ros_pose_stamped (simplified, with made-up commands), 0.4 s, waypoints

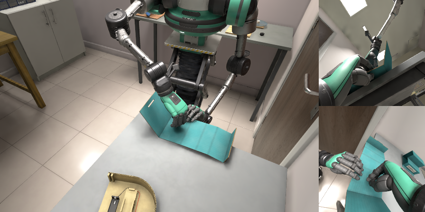R 514 101 844, -5 -6 -100, 25 97 -7, 0, tips 12 45 123, 24 49 125, 4 55 126, -13 51 122, -27 53 109. L 471 113 804, 96 -27 6, 8 5 -100, 0, tips 11 -49 121, 21 -60 125, 5 -61 125, -13 -63 121, -28 -64 109. Base. Camera 1034 248 1405, -68 -29 -67, -40 92 1
right_pose: {position: {x: 0.5136, y: 0.1014, z: 0.8443}, orientation: {x: -0.128, y: -0.991, z: 0.031, w: 0.020}}
right_gripper: {position: 0.0000}
right_thumb: {thumb_x: 0.0123, thumb_y: 0.0450, thumb_z: 0.1227}
right_index: {index_x: 0.0236, index_y: 0.0495, index_z: 0.1254}
right_middle: {middle_x: 0.0044, middle_y: 0.0546, middle_z: 0.1259}
right_ring: {ring_x: -0.0125, ring_y: 0.0507, ring_z: 0.1217}
right_little: {little_x: -0.0274, little_y: 0.0529, little_z: 0.1091}
left_pose: {position: {x: 0.4710, y: 0.1134, z: 0.8043}, orientation: {x: -0.393, y: 0.561, z: -0.565, w: 0.460}}
left_gripper: {position: 0.0000}
left_thumb: {thumb_x: 0.0106, thumb_y: -0.0491, thumb_z: 0.1212}
left_index: {index_x: 0.0211, index_y: -0.0604, index_z: 0.1247}
left_middle: {middle_x: 0.0047, middle_y: -0.0614, middle_z: 0.1251}
left_ring: {ring_x: -0.0125, ring_y: -0.0632, ring_z: 0.1207}
left_little: {little_x: -0.0284, little_y: -0.0642, little_z: 0.1094}
base: {forward: 0.0000, left: 0.0000, turn_left: 0.000}

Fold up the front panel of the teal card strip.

right_pose: {position: {x: 0.5143, y: 0.1052, z: 0.8285}, orientation: {x: -0.128, y: -0.991, z: 0.030, w: 0.019}}
right_gripper: {position: 0.0003}
right_thumb: {thumb_x: 0.0141, thumb_y: 0.0457, thumb_z: 0.1227}
right_index: {index_x: 0.0234, index_y: 0.0492, index_z: 0.1254}
right_middle: {middle_x: 0.0045, middle_y: 0.0529, middle_z: 0.1251}
right_ring: {ring_x: -0.0125, ring_y: 0.0508, ring_z: 0.1217}
right_little: {little_x: -0.0273, little_y: 0.0530, little_z: 0.1091}
left_pose: {position: {x: 0.4695, y: 0.1096, z: 0.8011}, orientation: {x: -0.394, y: 0.563, z: -0.578, w: 0.441}}
left_thumb: {thumb_x: 0.0177, thumb_y: -0.0741, thumb_z: 0.1064}
left_index: {index_x: 0.0200, index_y: -0.0438, index_z: 0.1177}
left_middle: {middle_x: 0.0042, middle_y: -0.0528, middle_z: 0.1214}
left_ring: {ring_x: -0.0124, ring_y: -0.0615, ring_z: 0.1202}
left_little: {little_x: -0.0282, little_y: -0.0629, little_z: 0.1092}
